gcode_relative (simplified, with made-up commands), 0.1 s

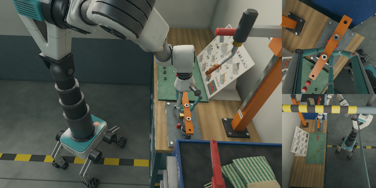R 115 -647 909, 4 -20 -98, -42 89 -19, 21, tips 0 -24 198, 4 12 195, -4 12 194. Base. Camera -467 -714 1583, 61 32 -72, 48 -88 2

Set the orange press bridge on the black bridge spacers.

G91 G1 X1.0 Y0.2 Z-0.6 A0.1 B0.2 C0.5 S33.2
